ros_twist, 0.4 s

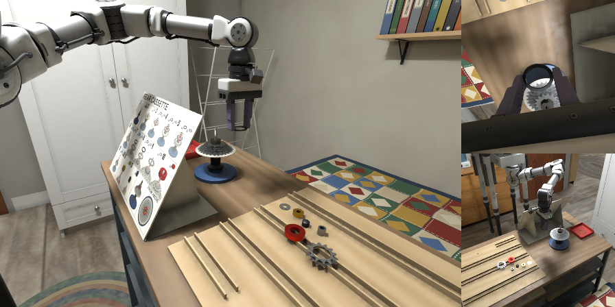R 736 -70 211, 0 -1 -100, -100 4 0, 43. Base. Camera 345 -548 377, 56 74 -38, 80 -60 3

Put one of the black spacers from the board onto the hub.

twist: {linear: {x: 0.016, y: 0.232, z: 0.013}, angular: {x: 0.00, y: 0.02, z: 0.00}}
gripper: {position: 0.033}
cmd_vel: {linear: {x: 0.000, y: 0.000}, angular: {z: 0.000}}
